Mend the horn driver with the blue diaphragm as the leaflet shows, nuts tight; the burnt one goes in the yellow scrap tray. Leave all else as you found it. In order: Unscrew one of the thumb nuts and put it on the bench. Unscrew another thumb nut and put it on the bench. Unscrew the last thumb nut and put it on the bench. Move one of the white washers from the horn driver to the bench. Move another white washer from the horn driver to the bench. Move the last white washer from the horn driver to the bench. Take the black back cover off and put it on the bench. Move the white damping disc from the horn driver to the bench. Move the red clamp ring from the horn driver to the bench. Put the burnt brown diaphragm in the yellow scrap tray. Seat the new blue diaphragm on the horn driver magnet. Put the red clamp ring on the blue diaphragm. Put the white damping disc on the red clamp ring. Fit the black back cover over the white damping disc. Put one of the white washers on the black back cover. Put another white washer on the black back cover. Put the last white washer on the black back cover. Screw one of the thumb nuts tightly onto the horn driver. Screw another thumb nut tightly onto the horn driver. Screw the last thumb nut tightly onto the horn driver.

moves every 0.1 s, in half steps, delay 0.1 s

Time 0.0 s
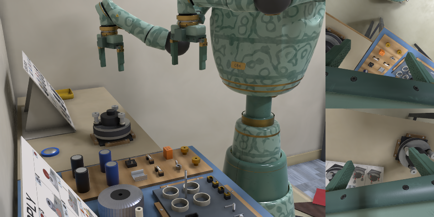C519 R453574583500600500568500427110e515548561 L522563526500600500568500427110e571509473

hold
B501499497
B502497488
B503495476
L498500502 B505492464
B507489453
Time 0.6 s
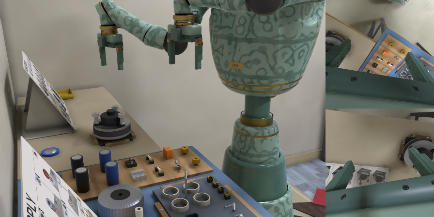C519 R451574593500600500563500422110e512548567 L517563532499600500563500422110e562509475

R500500502 B509487443
B510485435
B510483428
B511481423
B511481421
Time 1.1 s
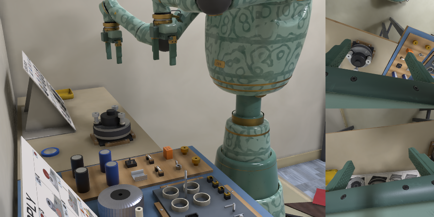C519 R450574630500600500542500409110e504548591 L499563555500600500542500409110e530509490

B511481420
B511481421
B511482424
B510484429
B509485437
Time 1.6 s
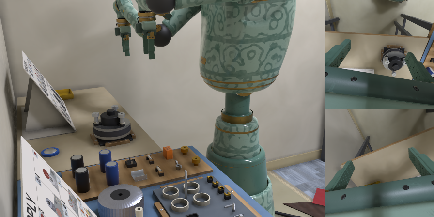C519 R461574673500600500516500401110e501548619 L487563587500600500516500401110e498509515

B508487445
B507490455
B505492467
B503495479
B502498491
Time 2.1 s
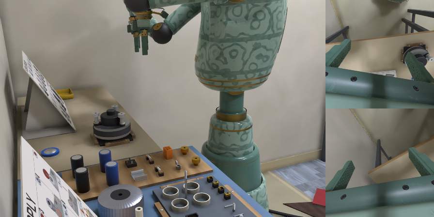C519 R471574693500600500501500400110e503548634 L484563604500600500501500400110e484509532

hold
R500498498
hold
hold
hold
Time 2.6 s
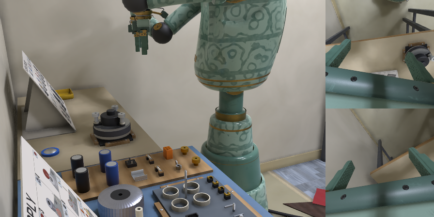C519 R471574694500600500500500400110e503548635 L484563605500600500500500400110e484509532

hold
hold
R500508500e494500492 L500508500e498510500
R500524500e487508487 L500524500e496524500
R502540500e490530490 L500540500e494540500
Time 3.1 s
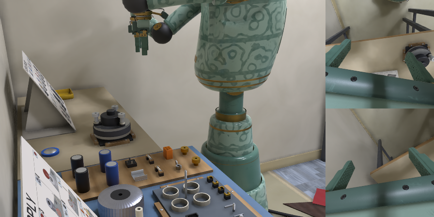C519 R471577694500600500501500400110e502549634 L484566604500600500500500400110e484511532

R500548498e498552500 L500548500e492548500
R500556500e504564508 L500554500e492552500
R500552500e504562508 L502552500e492550500
R502544500e500554504 L502546500e492546500
R502538500e496548502 L500540498e490542500
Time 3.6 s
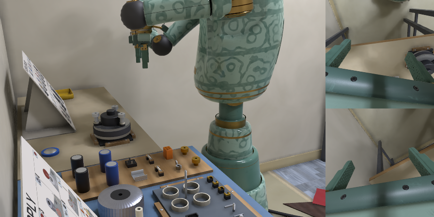C519 R471590694500600500501500400110e502564634 L484579604500600500500500400110e482524532

R500538500e496550504 L500538498e490542500
R500540500e496550504 L502538500e490542500
R500540500500500498500e492544500 L502536500e490538500
R500530500e482530495 L502524500e488528501
hold
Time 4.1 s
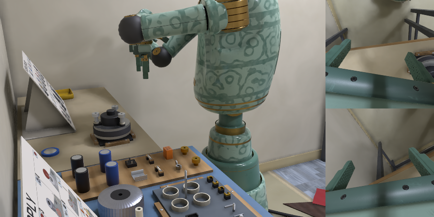C519 R471600694501600500500500400110e500576634 L484588604499600500500500400110e479534532

hold
hold
hold
hold
hold
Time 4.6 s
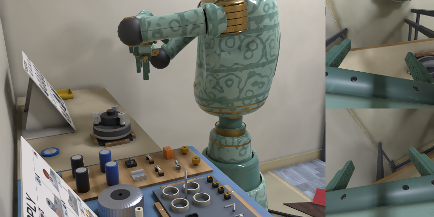C519 R471601694501600500500500400110e499576634 L484589604500600500500500400110e479534532

hold
R502502500
hold
hold
hold
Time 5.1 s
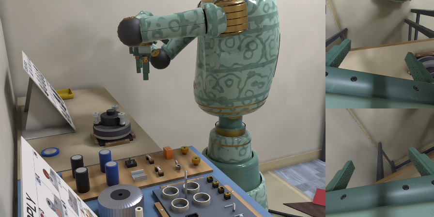C519 R471601694501600500500500400110e499576634 L484589604500600500500500400110e479534532

R506500502 L493502486500544500460
R512500503 L485504473498588500460e505536474
R524504505e496494490 L478508461500606500460e508548464
R534506508e495492486 L474510453500608500469e512550457
R545508514e495490488 L472510447500608500500e516550453
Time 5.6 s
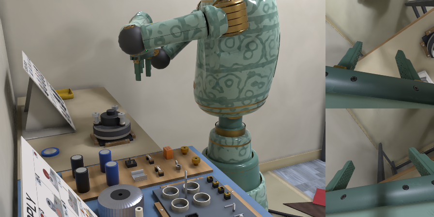C519 R475602695501600500501500400110e499575633 L480590597500600500436500423039e480543525

R557510519e494490490 L470512445500608500500e518548455
R567512521e498496496 L470512445498608502500e520548457
R575514523e504506504 L470512445498608502500e524546461
R585516526502500498500e509514514 L470512445500608500500e526546463
R591518528 L470512445500608500500e529546467
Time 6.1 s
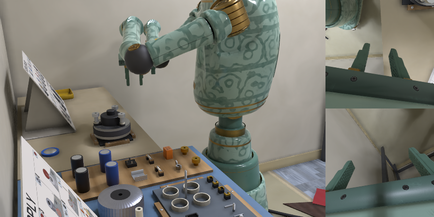C519 R493606701500600500501500400110e499576633 L471593582500600500401500511040e486556514

R595518530 L467512443498608502500e524530465
R598518532e494504534 L469512443498606502500e518514463
R602520534e492504542 L470512445498608500500e518514465
R604520533e490502552 L470512447500608500500e519514467
R604520533e495502560 L472510449500608500500e519514473
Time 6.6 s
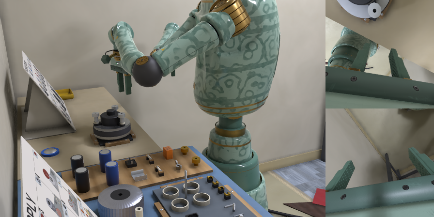C519 R519612709500600500501500400110e498578643 L463597567500600500455500589040e492562504

R602520532e503510566 L474508453500608502500e517512475
R597518530 L478508459500608502500e513504477
R593516530 L480508465498608502500e511506481
R587516528502500498500 L483506471498608500500e509506488
R581516524 L487504477500602500500e510506492
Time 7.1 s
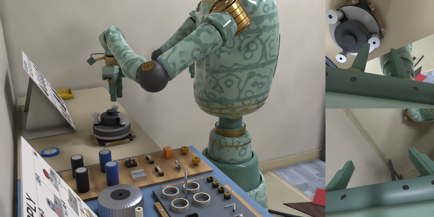C519 R544617717500600500501500400110e502581662 L457599557499600499549501587040e496564499

R571512523 L493502486500564500500e506502494
R561510519 L498500494500524500500
R549510516
R541506512
R528504509
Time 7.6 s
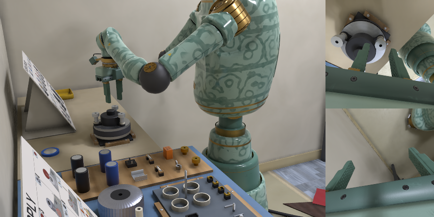C519 R558620721501600500501500400110e508584672 L456599555500600500572501569040e496564499

R516502505
R508500502
hold
hold
R500500500
hold
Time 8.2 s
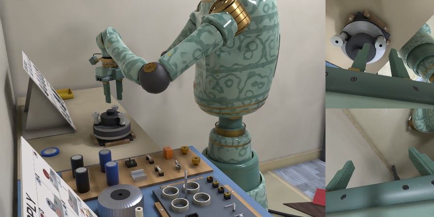C519 R561621722501600500501500400110e510585675 L456599555500600500572501570040e496564499

R500504500
R500508500e492504506 L500498500e494502496
R502514500e486508511 Le490502492
R500520500e487514513 Le486504491
R500526500e488520511 Le484504491
R500532500e486526511 Le481504489
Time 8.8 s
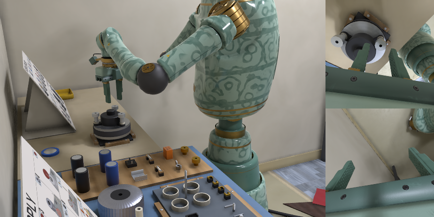C519 R561625722501600500501500400110e508588677 L456599555499600500572501570040e494565497

R502536500e487530513 L502496500e477504489
R502538500e487534513 Le477504489
R500540500e487536513 L500498498e477504489
R500540500e486538511 Le477504489
R500542500e487538513 L502500500500500500500e478504491
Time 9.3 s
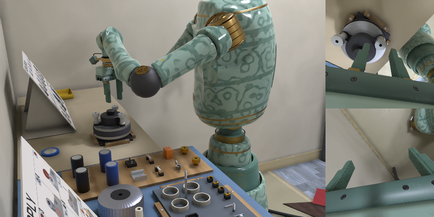C519 R561635722501600500501500400110e505597680 L456599555499600500572501570040e488567494

R500542500e487536513 L502500500e478504491
R502540500e487536515 Le478504493
R502534500e487534517 Le478504493
R500532500e487528517 L500500500e480504495
R500528500e489522515 Le484502497
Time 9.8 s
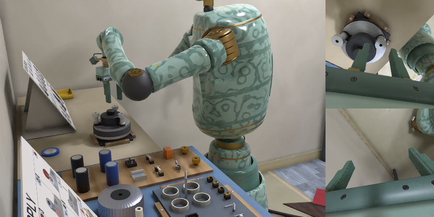C519 R561645722501600500501500400110e502606684 L456599555499600500572501570040e482568492

R502522500e490518510 L502500500e488502497
R502516500e492512508 Le492502498
R502510500e492504508 L500502498
Re494498504 L500502498
hold
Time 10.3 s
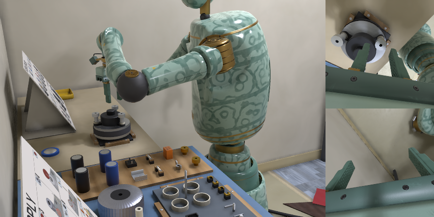C519 R561650722501600500501500400110e500609687 L456599555499600500572501570040e481568491

hold
hold
hold
L502512504
L502524506e500504502
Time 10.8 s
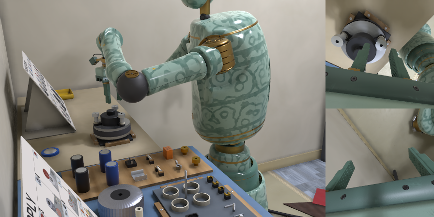C519 R561650722501600500501500400110e500608687 L456600555499600500572501570040e481569491

L502532504
R500500500 L500532500
L502522500
hold
L500500500498500500500
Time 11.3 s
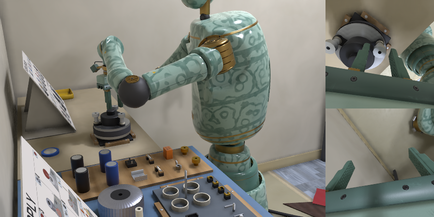C519 R561650722501600500501500400110e500609687 L456606556499600500572501570040e481572491

L500498500
hold
L500500500502500500460
L500500500
L500498498
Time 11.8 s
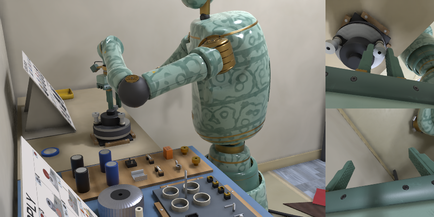C519 R561650722501600500501500400110e500609687 L456606556499600500572501570023e481572491

hold
L500498498500492500500
L500498498500454500500
L500498498500414500500
L500498498500394500500
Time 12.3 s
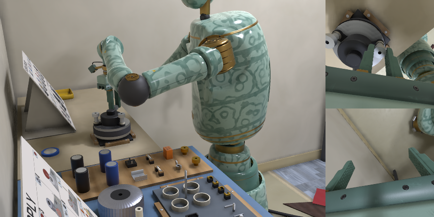C519 R561650722501600500501500400110e500609687 L456606556499600500547500588023e481569490

L500498498500388500500e500466492
L502498498500388500500
L502498498500388500500
L502498498500388498500
L502498498500388498500
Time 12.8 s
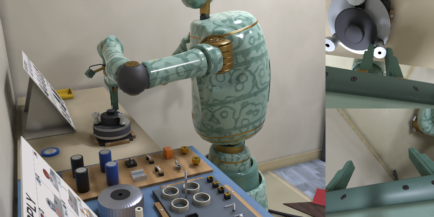C519 R561650722501600500501500400110e500609687 L456606556499600500451500587023e481560488

L502498500500388498500
L502498500498388500500e500470498
L502498498498390500500
L500498498500390500500
L500498498500390500500
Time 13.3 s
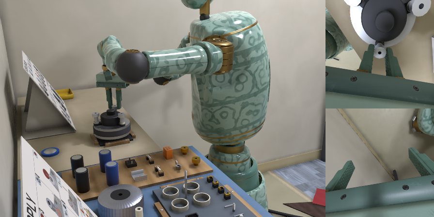C519 R561650722501600500501500400110e500609687 L456606556499600500400499504023e482551488

L500498498500388500500
L500498498500388500500
L500498498500390500500
L500498498500390500500
L500498498498390500500
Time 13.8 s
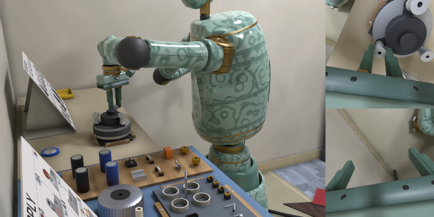C519 R561650722501600500501500400110e500609687 L456606556499600500443500418023e483542489

L500500498498390500500
L500500498500390500500
L500500498500390500500
L500500498498398500500
L500500498498436500500
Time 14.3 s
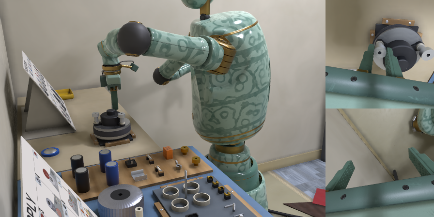C519 R561650722501600500501500400110e500609687 L456606556499600500530500405023e483535491

L500500498500476500500
hold
hold
L500500498498500500510
hold
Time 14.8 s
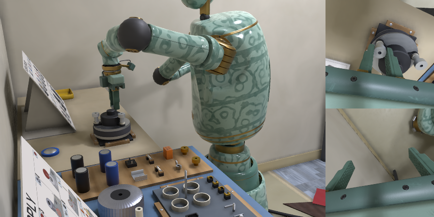C519 R561650722501600500501500400110e500609687 L456606556499600500548500412033e484532492

L500498498500502500500
hold
L502500500500508500500
L502500502500548500500
L502498504500590498500
